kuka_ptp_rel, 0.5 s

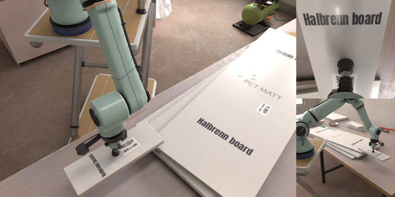R joints -33 56 5 92 -8 32 75, 785 236 116, 0 0 -100, -54 -84 0, 0. Camera 1169 386 786, -68 -9 -73, -13 99 0

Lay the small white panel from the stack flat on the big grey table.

PTP_REL {A1 8.85, A2 8.17, A3 0.98, A4 -8.98, A5 -2.06, A6 0.95, A7 -7.35}
